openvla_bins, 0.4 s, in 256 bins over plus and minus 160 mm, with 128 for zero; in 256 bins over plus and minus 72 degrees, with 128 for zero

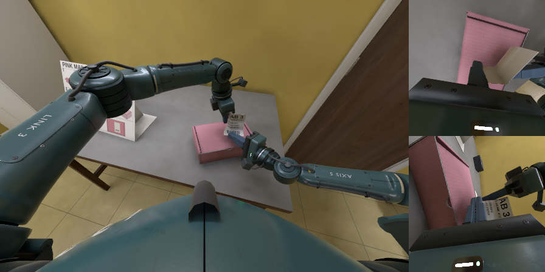R 106 0 520, -60 -48 64, -4 -78 -62, 0. L 88 -67 567, 21 62 76, 22 72 -65, 0. Base. Head 0 48. Camera 1341, 0 -67 -74

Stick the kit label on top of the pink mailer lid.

130 138 136 128 127 128 0 128 128 128 128 128 128 0 128 128 128 128 128
